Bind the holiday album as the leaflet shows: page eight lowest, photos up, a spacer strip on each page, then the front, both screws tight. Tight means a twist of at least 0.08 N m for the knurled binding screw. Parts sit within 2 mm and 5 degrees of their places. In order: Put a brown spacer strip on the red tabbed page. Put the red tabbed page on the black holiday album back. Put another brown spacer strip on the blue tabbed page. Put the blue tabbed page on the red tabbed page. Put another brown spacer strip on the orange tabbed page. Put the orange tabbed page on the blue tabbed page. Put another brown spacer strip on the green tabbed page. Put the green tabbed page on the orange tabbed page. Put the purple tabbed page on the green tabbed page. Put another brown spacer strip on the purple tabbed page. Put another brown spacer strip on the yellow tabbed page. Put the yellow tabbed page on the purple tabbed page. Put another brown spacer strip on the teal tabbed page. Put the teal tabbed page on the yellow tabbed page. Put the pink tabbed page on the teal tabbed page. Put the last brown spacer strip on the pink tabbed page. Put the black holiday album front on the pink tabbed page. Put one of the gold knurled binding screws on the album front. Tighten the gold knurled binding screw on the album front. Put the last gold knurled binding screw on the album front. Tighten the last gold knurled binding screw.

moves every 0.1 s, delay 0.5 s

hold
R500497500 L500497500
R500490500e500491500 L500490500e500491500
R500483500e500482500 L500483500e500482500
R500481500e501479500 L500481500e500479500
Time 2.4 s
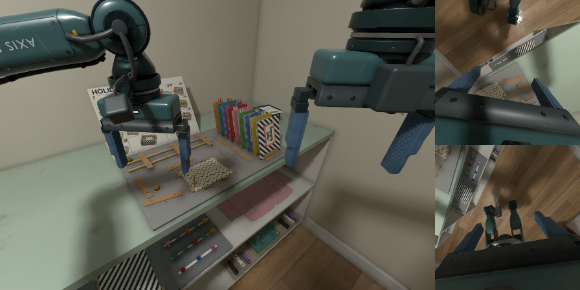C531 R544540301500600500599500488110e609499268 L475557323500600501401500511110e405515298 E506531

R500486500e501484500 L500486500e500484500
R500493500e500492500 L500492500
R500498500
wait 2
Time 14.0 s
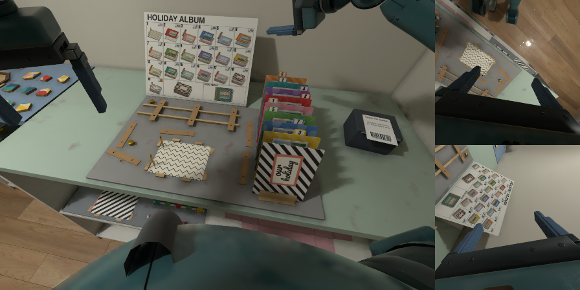C549 R536535391435532569467406512110e618543301 L444550308500600501403500475110e388509261 E486549

R528515478468510507500e501503498
R524511477471509507500e501501499
R522509476473508506500e501501499
R521506475475506505500e501503498
R519503476477504505500e500502500
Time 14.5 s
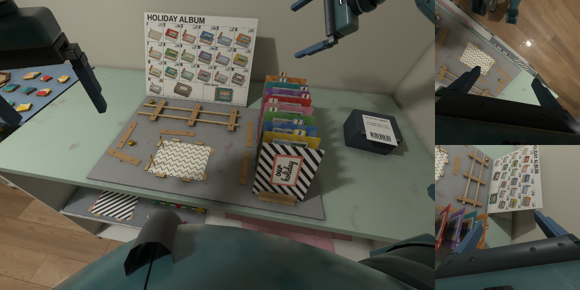C549 R557549387442565550494436577110e619545300 L444550308500600501403500475110e388509261 E486549

R516502477479504504500e500502500
R514500480482503503500e500501500
R513499481484502503500e500501500
R512499483486502502500e500502500
R510499486489501502500
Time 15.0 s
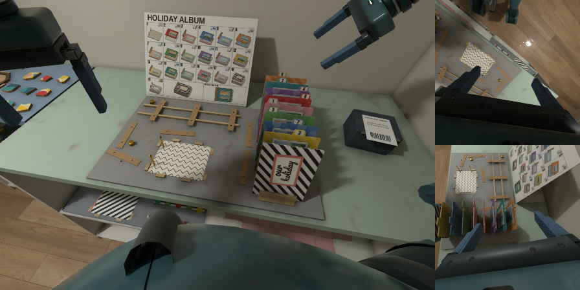C549 R570554374439576521513483598110e620547298 L444551308500600501403500475110e388510261 E486549

R508499489491501501500
R506499491493501501500
R504499494495500501500
R502499497
hold
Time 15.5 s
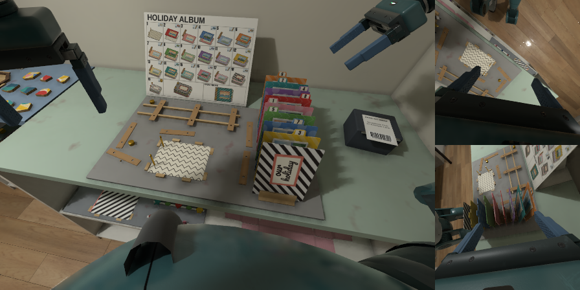C549 R577554363435576501518515597110e620547298 L444550308500600501403500475110e388509261 E486549

hold
R500501500500500500460 L500500500500499500460
R498504500500500500460 L500502502500495499460
R496508499500500500460 L500504505501490497460
R494512499500500500460 L499507507502486496460
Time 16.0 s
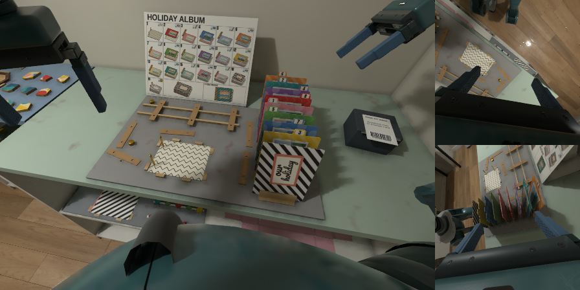C549 R579553360433574494518524595110e621547297 L444550308500600501403500475110e388509261 E486549

R492515499500500500460 L498508508502483495460
R491516499500500500460 L499510510501482494460e496503496
R491517499500500500460 L498511511501482494466
R491518499500500500460 L498511512502482495500
R490518499 L498512513502482495500
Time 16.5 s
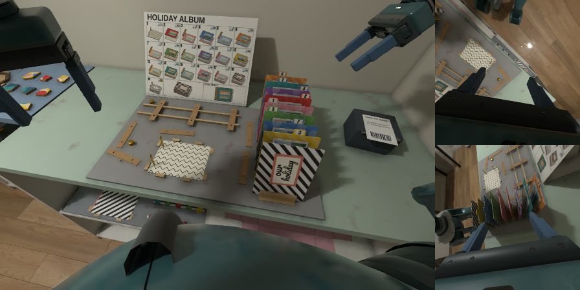C549 R578556360433574494518524595085e621548297 L444551310503600502406503465085e387510260 E486549

R491517500 L498513513501482494500
R492515500 L497514514501482494500
R493512499 L496514514502482494500
R495509499 L497514514502482494500
R497506500 L497515514501482494500
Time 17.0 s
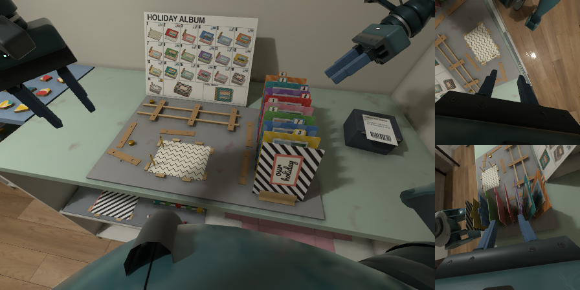C549 R573565359433574494518524595040e622550294 L443557316511599507424513436040e385513259 E486549

L496515515501482494500
L496515515502482494500e497505498
L496515515502483494500e498504499
L496515515502483494500
L496516514502482493500
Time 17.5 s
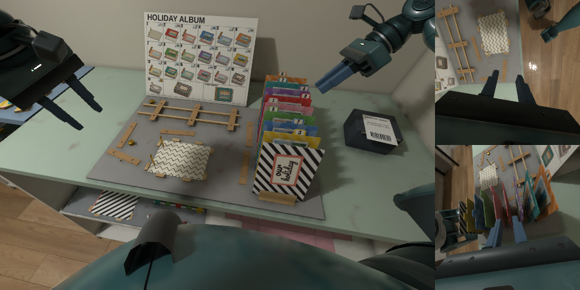C549 R569571359433574494518524595022e623552293 L442565323519597515452522415037e383517258 E486549

L496516514502482493500
L496516514501483494500
L495516515501482494500
L495516514502482493500
L495516514502483493500
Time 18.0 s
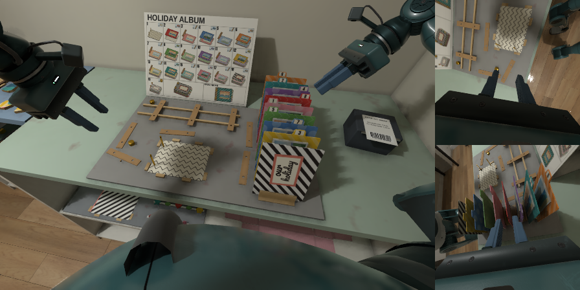C549 R569572359433574494518524595022e623552293 L440573332524594525485529405037e381521258 E486549

L495517513502483493500
L495516513502483493500
L494516513501482493500e501504503
L494516513501482493500
L495516512502483493500
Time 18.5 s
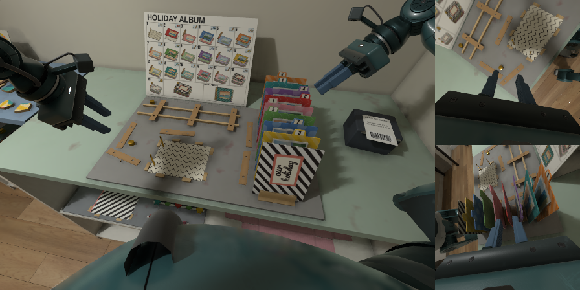C549 R569572359433574494518524595022e623552293 L437582340526590535521530407037e380526258 E486549

L495516511501483493500
L495515511501482493500
L495515511501482493500
L494515511501483493500
L494515510501483493500
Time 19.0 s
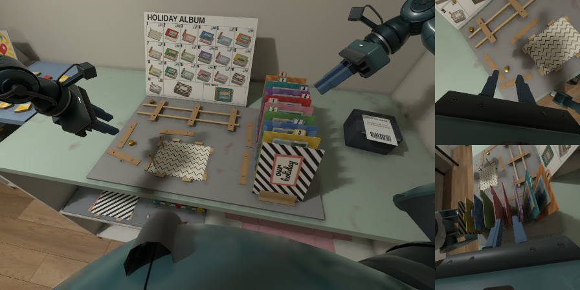C549 R569572359433574494518524595022e623552293 L434591347524586546554527421037e380529260 E486549

L495514509502483492500
L495513509502482492500
L495512508501482492500e502507504
L496511507501483492500
L496509506501484492500
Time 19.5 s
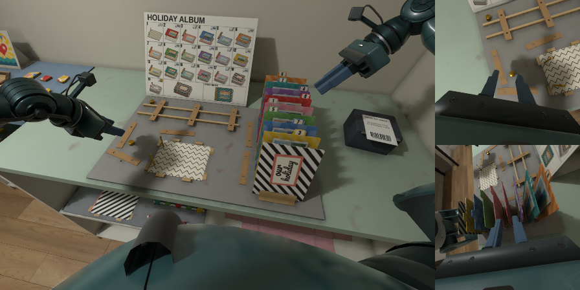C549 R569572359433574494518524595022e623552293 L431599353519582554580519443037e381534262 E486549

L497507505501486493500
L498505504501489495500
L499503502500493497500
L499501501
L499501500500499500500
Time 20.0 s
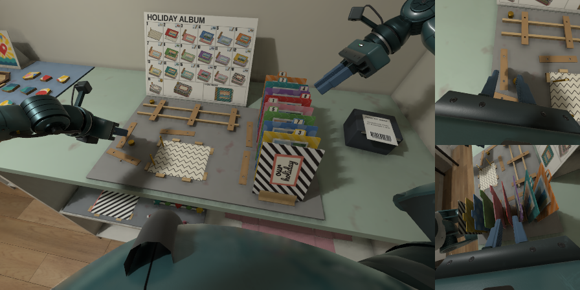C549 R569572359433574494518524595022e623552293 L429606357512578562596507472037e382539264 E486549

hold
L500500500
hold
hold
R495507499 L500508508
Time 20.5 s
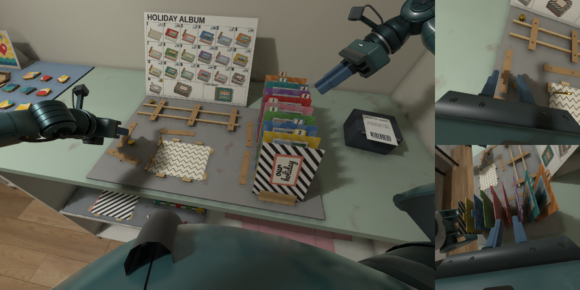C549 R569572359433574494518524595022e623552293 L428608359509577564599500486037e383542265 E486549

R489514498 L501516515
R486518499 L501519513500499500500
R485517499 L501516507
R488513498 L500511503
R493508499 L500506500
R497504500
hold
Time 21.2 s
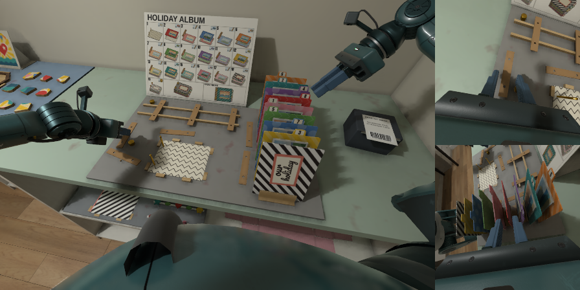C549 R567575359433574494518524595022e623553293 L428611362508577564599500487037e384544268 E486549

hold
R500500500500500500478 L500502500500500500463
hold
hold
hold
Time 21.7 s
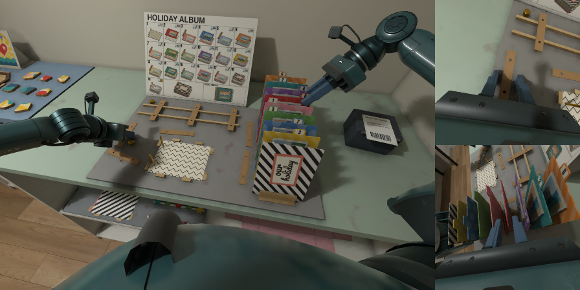C549 R562581358433574494518524595022e623555293 L428616364508576564599500488037e386547270 E486549

hold
hold
hold
hold
R500496501 L499496500e499493499
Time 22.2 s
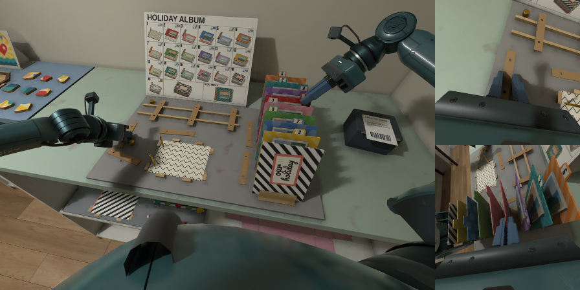C549 R562581358433574494518524595002e623555293 L428616364508576564599500487020e386548269 E486549

R500490503 L500488498
R500480505 L508480488500501500500
R497474507 L515479475500502500500
R483476509500501501500 L519478467500503500500
R467483511499502502500 L521479463500503499500e489490484
R455489511499504503500 L519482466499503499500e491491486
R450493509499506505500 L515487473499502500500e494494489
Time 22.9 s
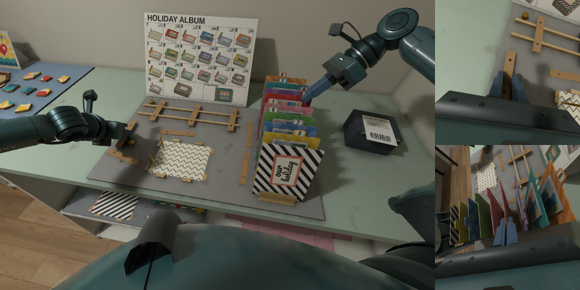C549 R562578359434574494518524595001e622555293 L429613363508576564599500487020e386546269 E486549

R448496505498507507500 L510492483e497496495
R450499501496509507500 L506497492500501500500
R457499494495510508500
R465499486493511509500
R473498481492512510500
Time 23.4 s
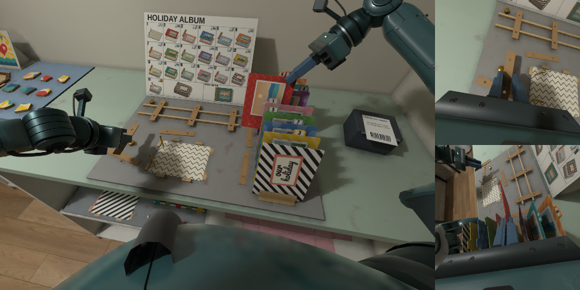C549 R547568364431572496521526594001e615556302 L439602345512576564598500482020e380541261 E486549

R478497479492513510500
R482496478492513510500
R486494479493513509500
R488493480493513509500
R488493480493514509500
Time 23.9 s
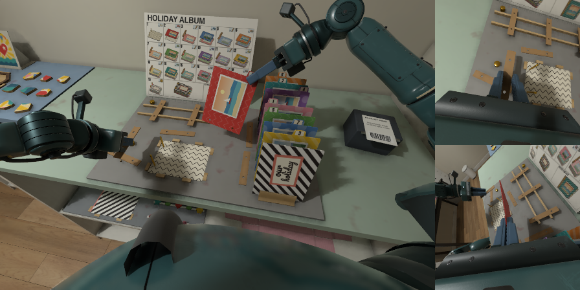C549 R523568361421561503533539586001e610561306 L441601342512576564598500481020e379540259 E486549

R487493481493514509500
R486493482493514509500
R484493484493514508500
R483494485493514507500
R480496485492514507500
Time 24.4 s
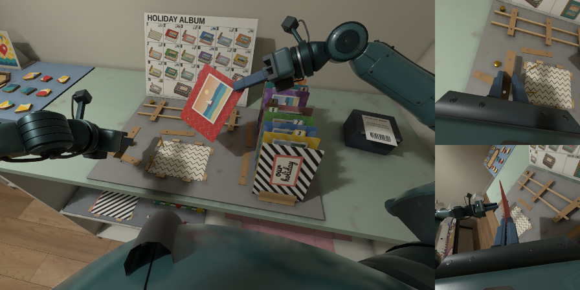C549 R514565350414548517545556570001e617562298 L441601342512576564598500481020e379540259 E486549

R478499486492515507500e486513513
R476504489493515507500
R474507491494515508500
R473515493494515509500
R472523494494515510500
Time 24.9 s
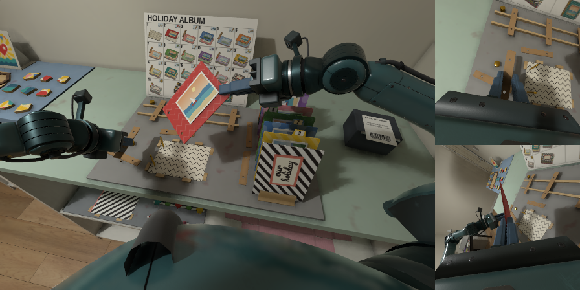C549 R506562341414538534551571549001e620560294 L441601342512576564598500482020e379540259 E486549

R476531492496515510500
R483537489497515511500e468556471
R495538486497515512500e483549456
R506538485496514513500e496540443
R516535487496512515500e510527437
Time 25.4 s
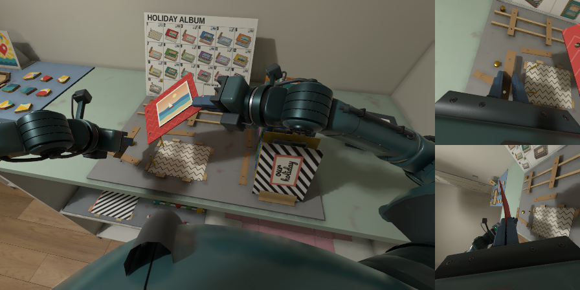C549 R492567335421532552550583525001e606575302 L441601342512576564598500482020e379540259 E486549

R522533491496511515500e517515436
R523529493496508513500e516507443
R520522495497506511500e512503452
R513514497498504507500e506501470
R506506499
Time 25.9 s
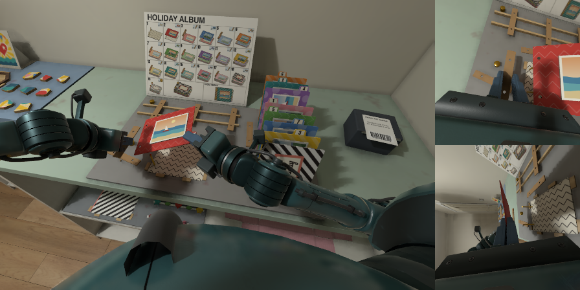C549 R488586328431520570534594506001e593602284 L441601342512576564598500481020e379540259 E486549

R502502500500501501500
hold
hold
hold
hold
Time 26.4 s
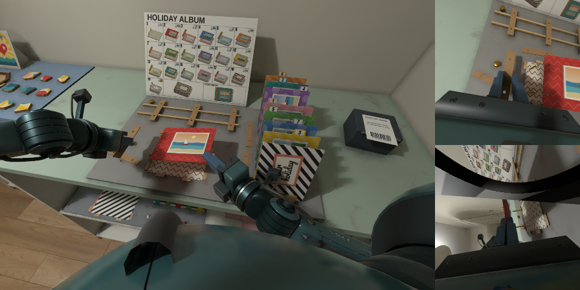C549 R497598325437511577515599497001e600607257 L441601342512576564598500481020e379540259 E486549

R490503501
R482505502
R484505502
R492504501
R498504500
R500505500
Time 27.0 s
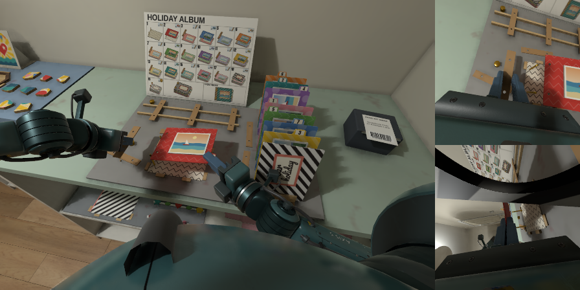C549 R497598325437511577514599497001e600607256 L441601342512576564598500481020e379540259 E486549

R500507500
R500507500
R500505500
hold
R500501500
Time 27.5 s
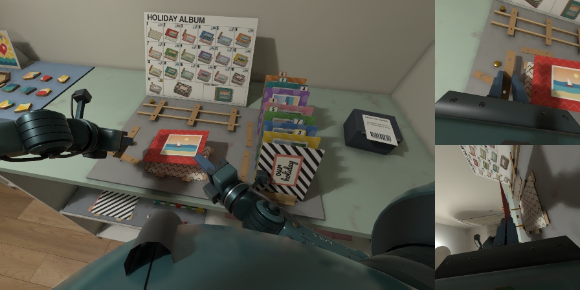C549 R492601326437511577514599497001e594610256 L441601342512576564598500481020e379540259 E486549

hold
hold
hold
R499501500500500497500
R499503500499500494500e502498513
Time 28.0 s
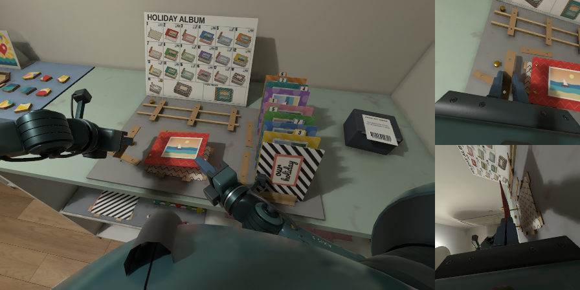C549 R492603326437511577514599497001e593611254 L441601342512576564598500481020e379540259 E486549

R499504500498500493500
R498505500498500492500 L502500500
R498505500499500493500 L511501499
R498504500499500494511 L522502498
L531503498
R499501500500500498526 L534503499e516501525
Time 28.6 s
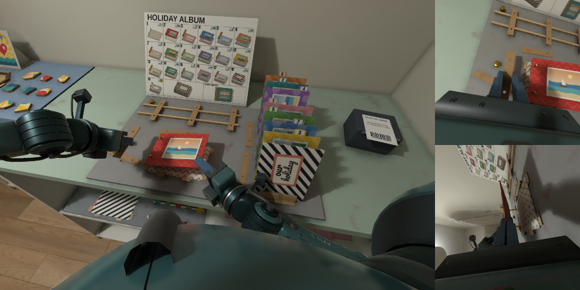C549 R491604326438514577519598497001e594610256 L441601342512576564598500481020e379540259 E486549

L530503499
R500500500500500500522 L523502499
L513502499
R500500500500500500520 L506502499
L502503499
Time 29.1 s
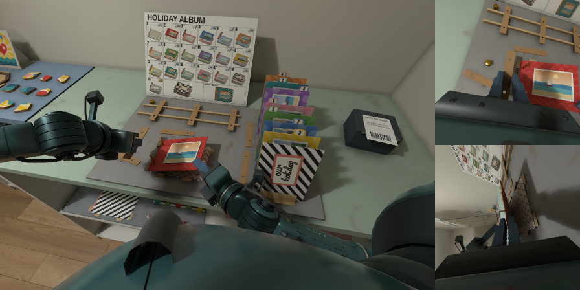C549 R491606326440523577530595494010e593610261 L449601342512576564598500482020e382542265 E486549

R500500500500500500516 L501505500
L500507500
R501500500 L500508500
R506500495
R512500490 L500503500
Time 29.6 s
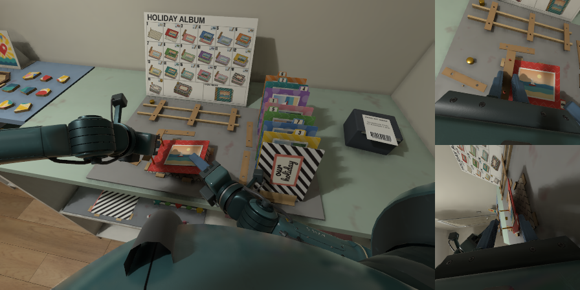C549 R490606326440523577530595495050e592610261 L459603341512576564598500482020e388543272 E486549

R517500485e520490488
R518500484
R511500489
hold
hold
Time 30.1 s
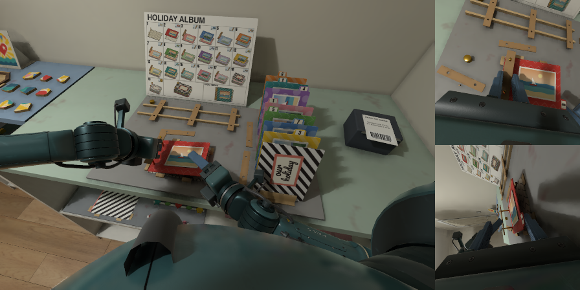C549 R491606325440523577530595495066e594610260 L460606341512576563598500482020e389545273 E486549

R500500501
hold
hold
R492492502502495497460 L499506500
R482483504504491493460 L500512500
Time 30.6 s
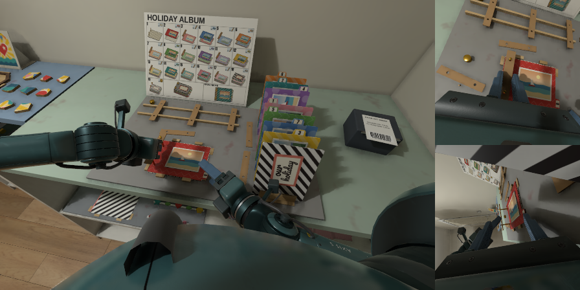C549 R498606319440523577530595495066e601606255 L460606341512576564598500482020e389545273 E486549

R476475507506488490460 L500517500
R475470508507486489500e489491557 L500518500
R477465509507485489500e490483562 L500514500
R481462511506485489500e491475561 L500508500500500500512
R490461513505485490500e500463556 L500503499
R500460514505484490500 L500500499
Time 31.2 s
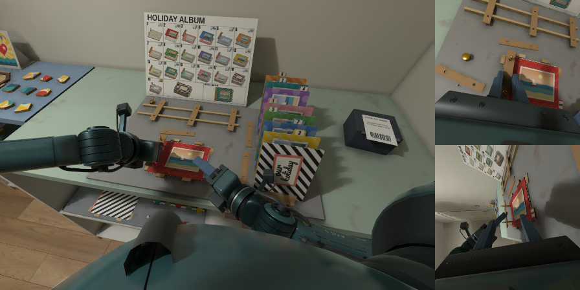C549 R493602321436525572537593501048e600606262 L460610341512576564598500482020e389547273 E486549

R512461514504484489500 L500492499
R522462512503485488500 L500482499e497487499
R530468508503485489500 L500470498e497479499
R536475506504484490500 L499462497500501500505
R542482505505484490500 L498464497500506500500
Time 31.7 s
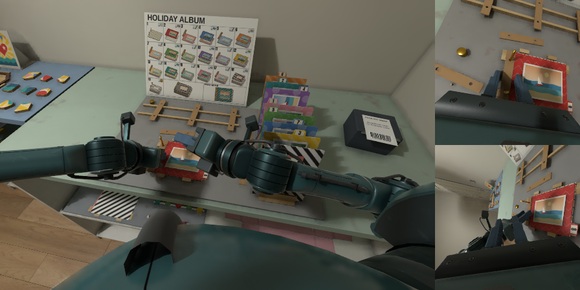C549 R484582327423531556551582524022e595595293 L460615341512576564598500482032e389550273 E486549

R544488504505484491500 L496472498499512500500
R546494503505484491500 L495479500500516500500
R549498502506484491500 L494485500500519500500
R551502501506483491500 L492491500500519500500
R551506500506483491500 L490494502500519500500
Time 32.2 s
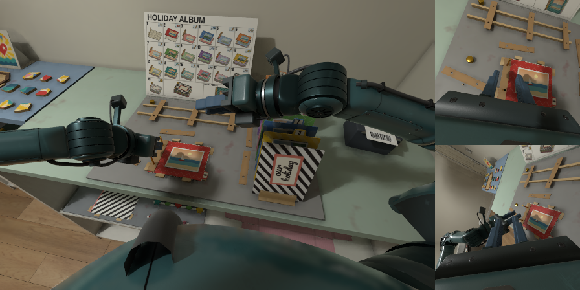C549 R499565332418544537557568546022e613563302 L459601340513576563598500480037e387543272 E486549

R550509499506483492500 L489498502500519500500e494492488
R549510498506483492500 L488500503500519500500e495499491
R548512497506484491500 L488502503500519500500e496506494
R546514497506484490500 L487505502500520500500
R542516497506484490500 L487507502501520500500
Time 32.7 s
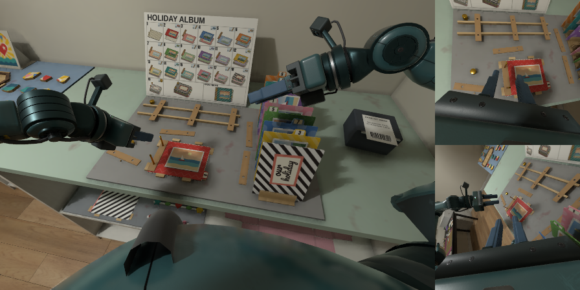C549 R526562334418554519550552569022e629546283 L456592340532577556587500450037e382535263 E486549

R537516498506484491500 L486508502500520500500
R530516498505486492500 L486509502500520500500
R522513498504489493500 L486509503500519500500
R514508499502493495500 L485510503500519500500
R506504499501497497500 L485511502501519500500
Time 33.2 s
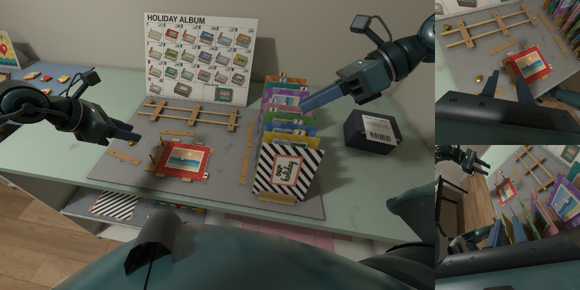C549 R551567333424565503534535587022e634537270 L449593341550577541564500423037e379536259 E486549

R502502500 L485512502501519500500
L486511502500519500500
L486511502500520501500
L486510502500519501500
L487510501500519500500
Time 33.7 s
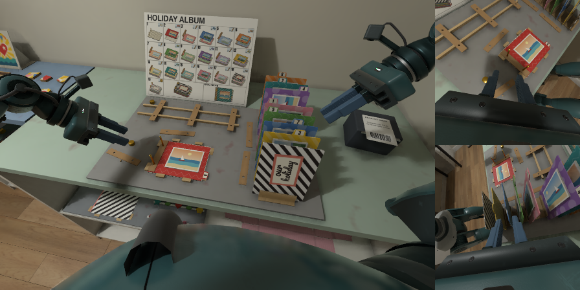C549 R564572333433574495519525595022e634536269 L441598342561576520532500405037e380544261 E486549

L488509501500519500500
L488509501500519500500
L489508501500519501500
L492506500500517501500
L494504500500514501500
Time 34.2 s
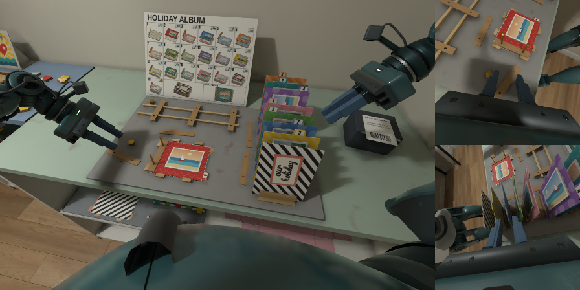C549 R564573333433574495519524595022e634536269 L433604343564576498497500400037e387550270 E486549

L496503500500508500500
L498502500500503500500
hold
hold
hold
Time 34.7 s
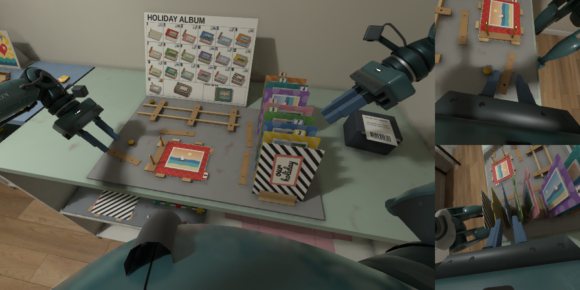C549 R564573333433574495519524595022e634536269 L428608344560576476463500407037e399552282 E486549

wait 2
R495506499500499500500 L508508497
R489512499 L515516494
R485516499500499500500 L513519495
R485517499 L506517497
R488513499 L503511499
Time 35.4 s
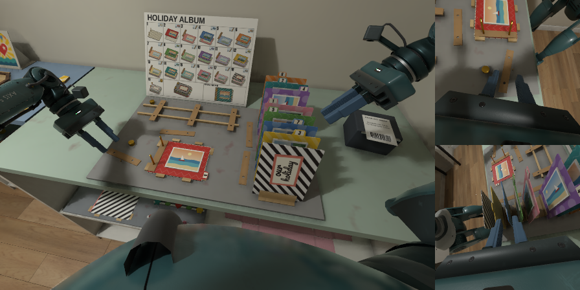C549 R564573333433574495519524595022e634536269 L427608344559576473459500409037e402553285 E486549

R493508499 L501506500
R497504499
hold
hold
R500500500500500500478 L500502500500500500463
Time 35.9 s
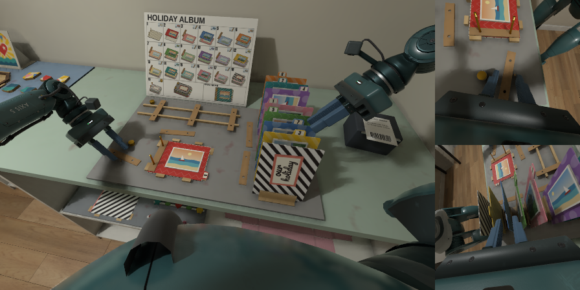C549 R558580332433574494518524595022e633538271 L432616342559576473459500409037e401556283 E486549

hold
hold
hold
hold
hold
